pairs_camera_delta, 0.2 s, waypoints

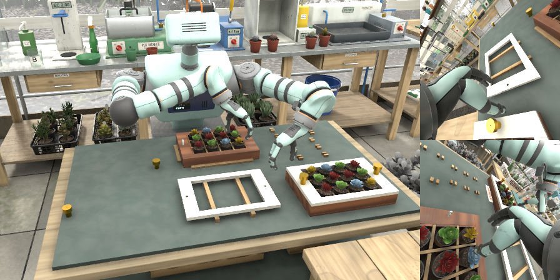R 93 -25 1250, 0 87 49, 87 24 -43, 60, tips 12 4 105, 18 76 106, 3 76 106. L 207 60 1077, 1 87 50, 84 -28 47, 57, tips 12 -4 105, 18 -75 106, 4 -74 105. Base. Camera 699, 0 -87 -49

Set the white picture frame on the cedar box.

R: position x=-29 y=+13 z=-41 rotation rx=+0.0 ry=-6.6 rz=-3.6 grip=-1 thumb thumb_x=+0 thumb_y=+0 thumb_z=+0 index index_x=+0 index_y=-1 index_z=+0 middle middle_x=+0 middle_y=-1 middle_z=+0 | L: position x=-30 y=+15 z=-16 rotation rx=-0.4 ry=+12.2 rz=+6.8 grip=+1 thumb thumb_x=+0 thumb_y=+0 thumb_z=+0 index index_x=+0 index_y=+0 index_z=+0 middle middle_x=+0 middle_y=+0 middle_z=+0 | base forward=+0 left=+0 turn_left=+0.0
